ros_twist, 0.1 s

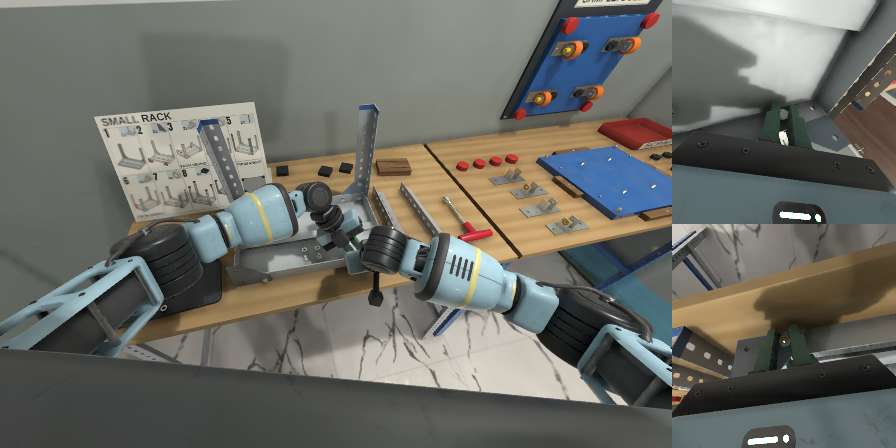R 493 -37 19, 41 11 -91, -30 95 -2, 18. L 523 -26 23, -17 -58 -80, 24 -81 54, 12. Base. Head 5 49. Camera 142 6 575, 66 5 -75, 8 -100 0

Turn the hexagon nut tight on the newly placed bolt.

right_twist: {linear: {x: -0.001, y: 0.004, z: 0.005}, angular: {x: -1.44, y: -0.44, z: 0.00}}
right_gripper: {position: 0.018}
left_twist: {linear: {x: 0.000, y: 0.000, z: 0.000}, angular: {x: 0.00, y: 0.00, z: 0.00}}
left_gripper: {position: 0.002}
cmd_vel: {linear: {x: 0.000, y: 0.000}, angular: {z: 0.00}}
head: {pan: 0.00, tilt: 0.00}
